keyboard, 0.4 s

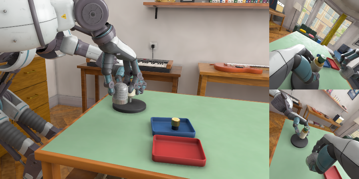R -41 187 637, 0 100 1, 73 -1 68, 39, tips 22 28 153, 30 87 154, 5 88 155. L -12 243 820, 2 44 -90, -100 1 -2, 39, tips 23 -29 153, 31 -88 155, 7 -89 154. Camera 323, 1 29 96, 100 -3 0

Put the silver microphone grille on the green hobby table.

R> a1 f71 s1 e8 x15 L> x15
